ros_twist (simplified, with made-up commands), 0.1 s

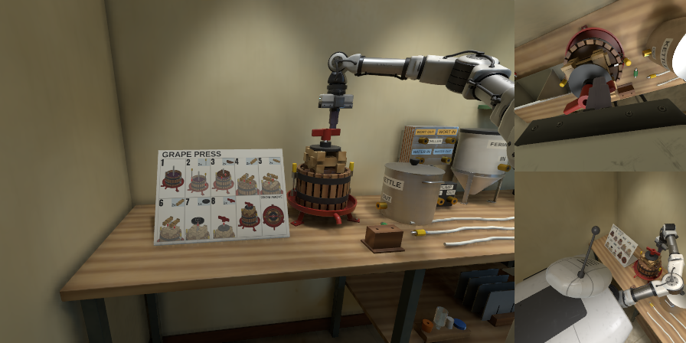R 791 119 334, 1 0 -100, -11 -99 0, 0. Base. Camera -55 523 407, 96 -14 -26, -14 -99 1

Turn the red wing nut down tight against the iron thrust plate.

twist: {linear: {x: -0.178, y: 0.030, z: -0.007}, angular: {x: 0.00, y: 0.00, z: 0.00}}
gripper: {position: 0.000}
cmd_vel: {linear: {x: 0.000, y: 0.000}, angular: {z: 0.00}}
